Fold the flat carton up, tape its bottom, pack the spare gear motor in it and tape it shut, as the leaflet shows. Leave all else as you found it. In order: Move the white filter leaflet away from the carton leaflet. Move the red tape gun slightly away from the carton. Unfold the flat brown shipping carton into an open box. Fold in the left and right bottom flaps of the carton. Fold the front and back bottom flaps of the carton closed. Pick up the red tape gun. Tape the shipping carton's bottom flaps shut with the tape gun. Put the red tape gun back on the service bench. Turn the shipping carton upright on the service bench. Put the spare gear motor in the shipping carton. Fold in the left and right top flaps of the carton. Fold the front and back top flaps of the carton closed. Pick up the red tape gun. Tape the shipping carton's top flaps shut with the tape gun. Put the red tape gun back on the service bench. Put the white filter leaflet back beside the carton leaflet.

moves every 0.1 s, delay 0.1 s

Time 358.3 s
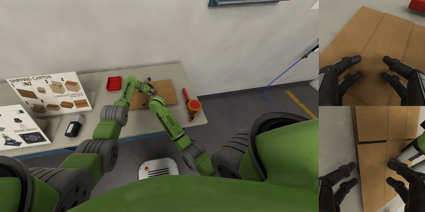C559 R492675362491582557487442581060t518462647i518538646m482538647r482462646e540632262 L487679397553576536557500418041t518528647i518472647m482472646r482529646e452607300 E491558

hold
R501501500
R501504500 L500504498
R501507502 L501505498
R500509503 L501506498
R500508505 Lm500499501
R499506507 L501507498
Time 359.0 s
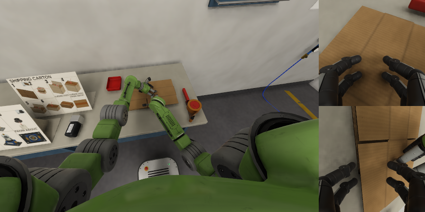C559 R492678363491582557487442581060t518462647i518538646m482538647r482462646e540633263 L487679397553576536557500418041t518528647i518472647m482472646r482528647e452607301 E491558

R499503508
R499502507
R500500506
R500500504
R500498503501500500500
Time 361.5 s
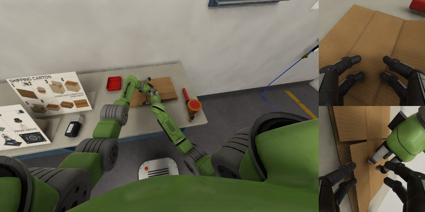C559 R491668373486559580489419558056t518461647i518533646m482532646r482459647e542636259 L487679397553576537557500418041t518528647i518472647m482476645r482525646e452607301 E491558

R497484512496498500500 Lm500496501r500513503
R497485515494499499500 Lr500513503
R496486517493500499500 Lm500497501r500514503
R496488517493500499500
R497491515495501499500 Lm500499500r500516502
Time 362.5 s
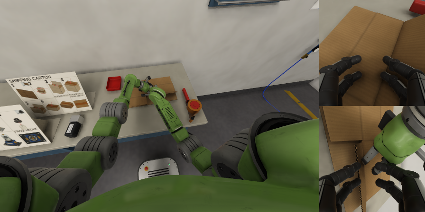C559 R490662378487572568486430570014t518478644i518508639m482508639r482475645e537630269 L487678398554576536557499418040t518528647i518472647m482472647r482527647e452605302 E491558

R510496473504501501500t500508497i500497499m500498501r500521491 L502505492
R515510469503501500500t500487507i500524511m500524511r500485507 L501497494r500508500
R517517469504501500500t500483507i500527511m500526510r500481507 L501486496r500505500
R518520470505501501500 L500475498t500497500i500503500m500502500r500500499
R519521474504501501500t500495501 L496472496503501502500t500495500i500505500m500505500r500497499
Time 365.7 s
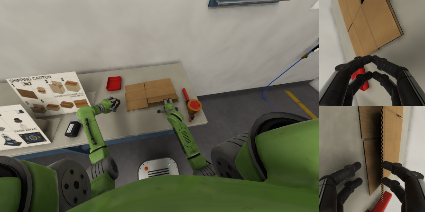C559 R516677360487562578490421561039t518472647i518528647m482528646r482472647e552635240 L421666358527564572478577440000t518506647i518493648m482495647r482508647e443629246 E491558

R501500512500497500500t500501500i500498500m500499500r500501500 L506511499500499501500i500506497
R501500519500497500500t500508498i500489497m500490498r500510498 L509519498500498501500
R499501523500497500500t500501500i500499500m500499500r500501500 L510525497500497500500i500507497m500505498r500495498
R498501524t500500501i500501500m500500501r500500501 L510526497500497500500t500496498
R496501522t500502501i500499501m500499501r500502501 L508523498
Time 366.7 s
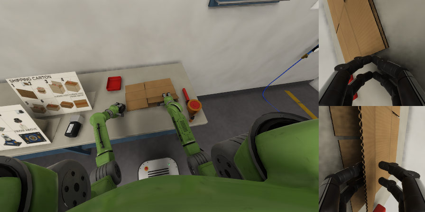C559 R514679376483560578488420559023t518481647i518520646m482520647r482481647e547637253 L427683357524564573480577439000t518506647i518494647m482496647r482508647e446633243 E491558

R501501497504500500500t500506500i500496500m500495500r500505500 Li500505498
R500501497503500501500t500506500i500496500m500495500r500505500 Lr500496498
R501501497503500501500t500506500i500496500m500495500r500506500
R501501497504500501500t500506500i500496500m500495500r500506500 Lt500497498m500504498
R501501497504500501500t500501500i500496500m500495500r500506500
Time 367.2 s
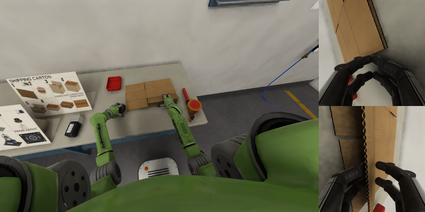C559 R514679375483555582488416554007t518491647i518514646m482512647r482489647e548638250 L427683357524564573480577439000t518506647i518494647m482496647r482509647e446633243 E491558

R501501497504500501500i500496501m500495500r500506500
R501501497503500501500i500496500m500494499 Lm500504498
R501501497502500500500i500495500m500499499r500501499 Lr500496498
R500500498502500500500i500494500 Li500504498
Rt500511495i500485493m500484493r500517492
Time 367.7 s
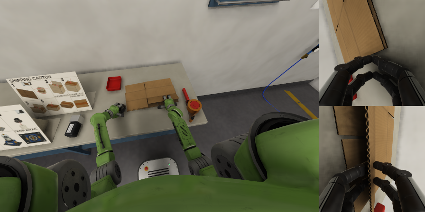C559 R514680375482551584489414550002t518491647i518510647m482509647r482492648e548638249 L427683357524564573480577439000t518506646i518494647m482496646r482509647e446633243 E491558

Rt500523487i500470480m500468481r500534479
Rt500531479i500458466m500457468r500545465 Lt500497499
Rm500458468r500545464
Ri500460468 Lm500503498
Rr500544465
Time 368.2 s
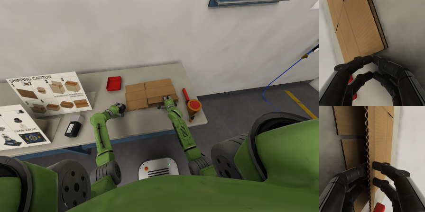C559 R514680375482550585490413549000t518494646i518507646m482506646r482494647e548638248 L427683357524564573480577439000t518506646i518494647m482496646r482509646e446633243 E491558

Lt500498498
hold
R500498499
R498493499
R496486498501500501500 Lt500497499
R493478497502500501500
R491471497503499501500
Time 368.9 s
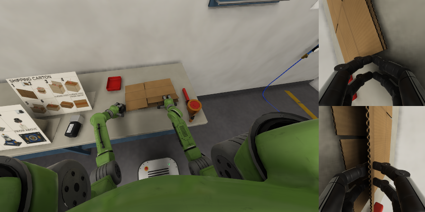C559 R513677374482549585490413548000t518494646i518507646m482507646r482494646e548638248 L427683357524564573480577439000t518507646i518494646m482496646r482509646e446633243 E491558

R490466497503499501500
R488465497503500501500 L501500499t500493498i500508497m500508497r500493497
R486467496503500501500 Li500509497r500492497
R482468495 Lt501492497i500509496
R480469494502499502500 Lt501491497
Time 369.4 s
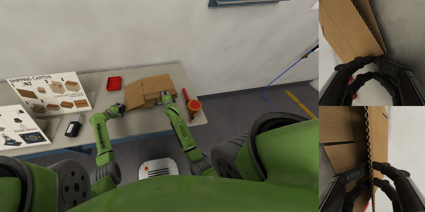C559 R508661373482545587490411544000t518494646i518507646m482507646r482495646e549636247 L426683357523564573480577439000t518508647i518495646m482496646r482508646e446633243 E491558

R477471494502499502500
R475474494 Li500509496m500509496r500491496
R473475493 Lt500490496i500512495m500511495r500490495
R472477493i500460469m500458467 Lt500489496i500513495m500512495r500488495
R470480493 Lt500488495i500515493m500513494r500487494
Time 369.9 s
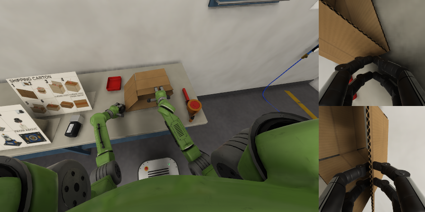C559 R496646370481543589491410542000t518494646i518507646m482507646r482495646e547634251 L427684357523564573480577439000t518507647i518495646m482496646r482508646e446633243 E491558

R468482492 Lt501486494i500516492m500515493r500486493
R467485492 Lt501485493i500517491m500516492r500484492
R467488492 Li500518491m500517492r500483492
R467491492 Lt500485492i500519490m500517490r500482491
R466494491 Lt500484492i500520489m500519490r500480490
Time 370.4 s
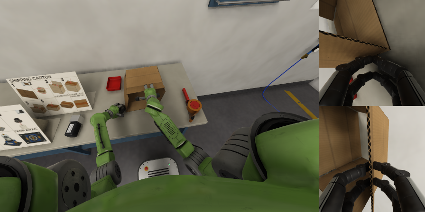C559 R481638367481543589491409542000t518494645i518507646m482507646r482495646e542633257 L427683357523564573480577439000t519506647i518496647m482497646r482508646e446633243 E491558

R465497491 Lt500483491i500521488m500520488r500479489
R465500492 Lt500482491i500523487m500521488r500478489
R466502492 Lt500482490i500524486m500522487r500477488
R467505492500500500500 Lt500481490i500525485m500523486r500476487
R471506492 Lt500482490i500524486m500522487r500477488
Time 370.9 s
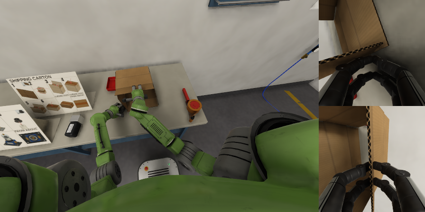C559 R463637364481543588491410542000t518494645i518507646m482507646r482495646e533632262 L427683357524564573481577439000t518506647i518496647m482498646r482508646e446633243 E491558

R479505494 Lt500490495i500514493m500512494r500487494
R488502496t500529481i500461470m500457466r500543465 L501499497t500497498i500504498m500502499r500497499
R495499497 L502499493i500503498r500498499
L503499485m500502498r500498498
L503499474t500497498
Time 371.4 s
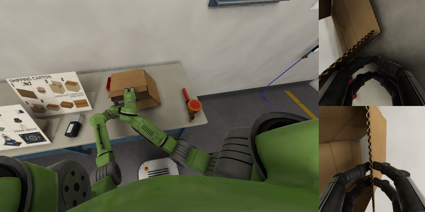C559 R454640361482543589490410542000t518494645i518507646m482507646r482495646e528631264 L427683356524564573481577439000t518507647i518495647m482496646r482508646e447633242 E491558

R501500499 L503498467t500497498i500504498
R501503499 L500494466
R500508499 L494486471
R500514499499500500500 L486475479
R498520499 L479465487
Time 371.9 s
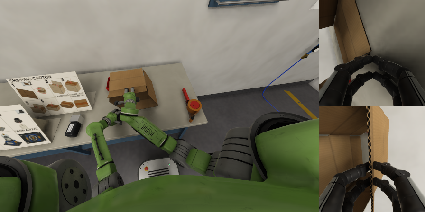C559 R453641361481542589492409541000t518494645i518507646m482507646r482495646e528631264 L426681341524564573480577439000t518507647i518494646m482496646r482509646e453632231 E491558

R495523500 L474459492t500497498i500503498
R492524499498500499500i500461472r500544464 L472458494
R490522498 L473458495
R490517497 L477462496
R493511497 L483471497
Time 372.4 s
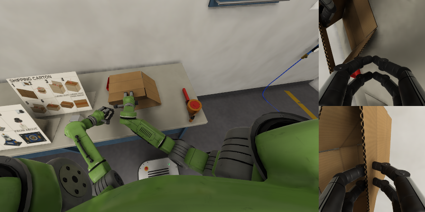C559 R449650361481543588491410542000t518494646i518506645m482507646r482494647e526632264 L414662336523564573480577439000t518507646i518494646m482496646r482509646e452628234 E491558

Rr500544463 L489481497
R504499499
R510492502 Lm500503499
R518482504
R525475505 Li500503499
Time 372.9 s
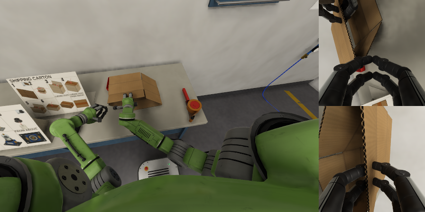C559 R449652360481544588491410543000t518494646i518506646m482506645r482494647e526632265 L409654335524564573480577439000t518507646i518494646m482496646r482509646e449626237 E491558

R530474505
R533476505
R534480506
R535484507 Lt500498499
R535489507i500462472r500545462
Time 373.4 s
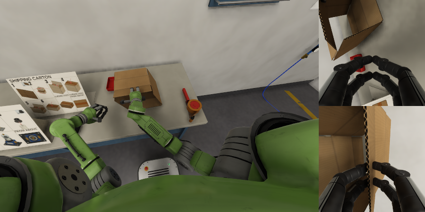C559 R463640363481544588491410543000t518494646i518507646m482506645r482494647e534632262 L409653335524564573480577439000t518507646i518494646m482496646r482509646e449626237 E491558

R532492506
R525494504 Lr500496499
R516496502
R507498501 Lm500504499
R502498500
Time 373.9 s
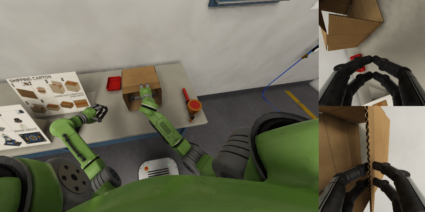C559 R477637366481544588491410543000t518494646i518507646m482507646r482494647e540632258 L409654335524564573480577439000t518507646i518494646m482496646r482509646e448626237 E491558

Lt500497499
hold
R501497499t501525485i500467479m500462472r500541468
R503493498500500500500t501520489i500474485m500468479r500535475
R505486497499500500500t500516492i500480490m500473484r500530481
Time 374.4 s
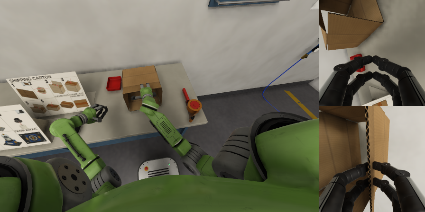C559 R477636367481544588491410543000t518494646i518507646m482507646r482494647e540632259 L409654335524564573480577439000t518507646i518494646m482496646r482509646e449626237 E491558

R508478497497500499500t500513494i500483492m500476487r500527484e497496503
R510472495496500499500t500512494i500485493m500478488r500525485e495494507
R512468494494500499500t500510495i500487494m500479489r500523487
R514468491492500498500t500509496i500488495m500480490r500521488
R517469488490500498500t500508496i500488495m500481490r500520489
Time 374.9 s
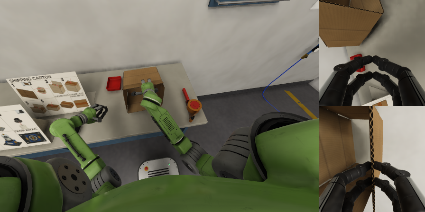C559 R481625365482549585490413548000t518494646i518508647m482508646r482494647e539629260 L409654335524564573480577439000t518507646i518494646m482496646r482509646e449626237 E491558

R518472484488500497500
R519476481487500497500t500507497m500482491r500519490
R519479479487501497500r500518490
R519483478488501498500i500488494
R517488484489500498500i500489495
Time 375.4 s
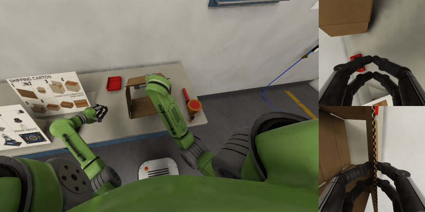C559 R490613356484566573486425565000t518494646i518508647m482509647r482495647e537621264 L409654335524564573480577439000t518507646i518494646m482496646r482509646e449626237 E491558

R512493496490500498500r500517491
R507496511490501498500t500507497e490484523
R502498525490501498500
R499500533491500498500
R497503535492500498500
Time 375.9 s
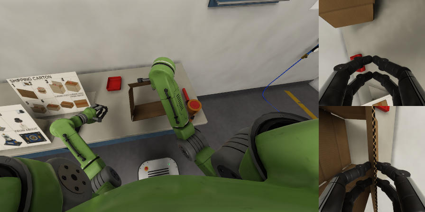C559 R495610358487579560484439577000t518494646i518508647m482509647r482495646e534612273 L409654335523564573480577439000t518507646i518494646m482496646r482509646e448626237 E491558

R496505534493500498500 Lr500497499
R495507534493500498500
R494510534494500499500
R493513534494500499500 Lm500503498
R493515533494500499500
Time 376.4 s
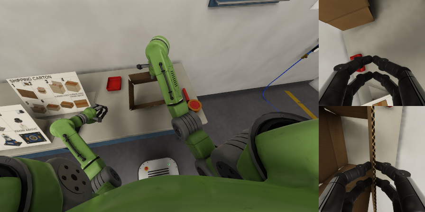C559 R493612375490587549482450585000t518494646i518509647m482509647r482495646e528602289 L409654335523564573480577439000t518507646i518494646m482496646r482509646e449626237 E491558

R493516533494500498500
R493518532494500498500
R493519530494500499500
R494520529495500499500
R494518528496500499500
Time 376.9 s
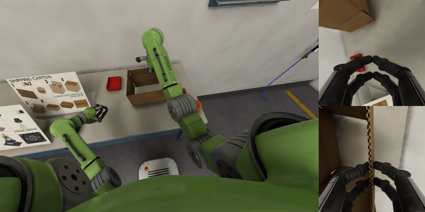C559 R489620393492593537481462591000t518494646i518509647m482508647r482494646e523592307 L409654335523564573480577439000t518507646i518494646m482496646r482509646e449626236 E491558

R495513525497500499500
R496509518498500500500t500505498
R498506510499500500500
R500503504
hold
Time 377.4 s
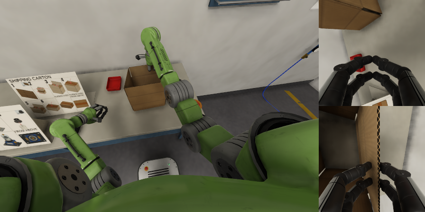C559 R487625403493595531480468593000t518494646i518509647m482509647r482495646e520586314 L409654335524564573480577439000t518507646i518494646m482496646r482509646e449626236 E491558

Rr500516492
hold
Rt500503499i500493497m500488495r500510496 L501498500499499500500
Rt500501500i500499500m500498500r500502500 L501497503499497498500
Rt500499500i500501500m500501500r500499500 L502494506498494496500
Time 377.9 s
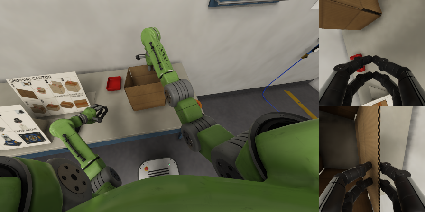C559 R487625404493595532480468593000t518494646i518509647m482509647r482495646e520586315 L409653335523565573481576438000t518507646i518494646m482496646r482509646e449626236 E491558

Rt500498500i500501500r500499500 L504491510497490493500
Rt500497500i500501499m500501499r500498499 L505488513496487491500
Rt500497500i500502499m500502499r500497500 L505487515496485489500
Rt500493500i500507499m500506499r500490500 L505486516495485489500r500496499
Rt500489500i500510499m500510499r500487500 L505486516495485489500
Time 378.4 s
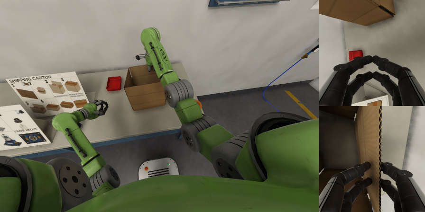C559 R487626403493595532480468592005t518491646i518512647m482512647r482492646e520586315 L410649341519566573503574433000t518507646i518494646m482496646r482509646e448624238 E491558

R501497498i500507499m500508499 L505485516495485489500
R501494497i500504500m500504500 L505486516496484489500r500496498
R501488496e499499502 L505485516496484489500
R502481494e499495501 L505486515495485489500e497496507
R503475494 L505486516495485489500
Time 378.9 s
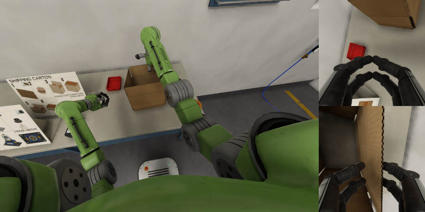C559 R487623403493595532480468592025t518480646i518521646m482521647r482480646e520586315 L412643350512569571535564432000t518507646i518494646m482495646r482508646e445620242 E491558

R504473493500502501500 L504486516495485489500
R507477493499505503500t500504500i500495500m500495500r500504500 L504485516495485489500
R512483494498509505500 L505485516495484489500
R516490495498513507500t500504500i500495500m500495500r500504500 L506486516495484489500e494492520
R519494495498515508500t500504500i500495500m500495500r500504500 L506486516495485489500r500497499e494495522
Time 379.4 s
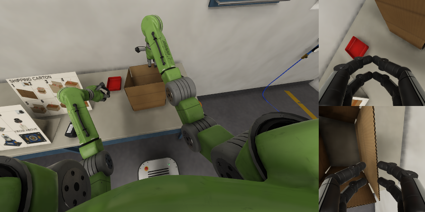C559 R489612400492595532488468594019t518483646i518518647m482518647r482482646e522581314 L414636358508574567564548440000t518507646i518494646m482495646r482508646e442615251 E491558

R519496495498516509500t500504500i500495500m500495500r500504500 L506486515495485489500
R520496496497517509500t500504500i500495500m500495500r500504500 L508483512495484489500
R519497495497517509500t500504500i500495500m500494500r500504500e508497500 L511481508496484489500e498491517
R519497495497517509500t500504500i500495500m500494500r500504500 L513479504496485489500e499494516
R519497495498516509500t500504500i500495500m500494500r500504500 L515479502495485489500e499493516
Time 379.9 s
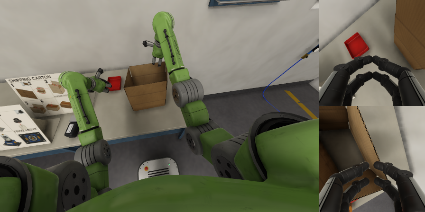C559 R499609398486594531523473593005t518489646i518510647m482510647r482488646e530581310 L418627365505579562588526460000t518507646i518494646m482495646r482508646e440609262 E491558

R520496495498516509500t500504500i500495499m500495499r500504500 L516477502495485489500e500489516
R519497495498517509500t500504500r500504500 L516478502495485489500e501489516
R519497495497517509500t500504500i500497500m500498500r500505500 L516478501495485489500e501489517
R519498495497517509500t500501499i500497499m500497499r500502499 L515479501495484488500t500498499e501489518
R519497495497517509500t500504498i500493497m500493497r500506497 L515478502495484488500e501488518
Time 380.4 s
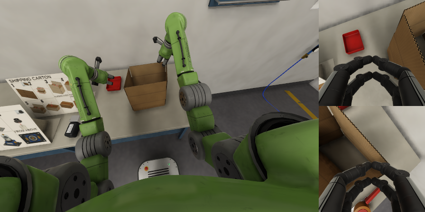C559 R507608396481593532551481584000t518493647i518507647m482506647r482492647e535583307 L425618367505583556598507482000t518507646i518494646m482495646r482508646e440606268 E491558

R518497495498516509500i500492497 L515479502495485489500
R518496495498516509500r500506498 L515479501495486489500
R519497495498517509500 L513481500496487490500e502485512
R519497495497517509500 L510485500497490493500e501493512
R518497495497517509500 L506491500498494496500
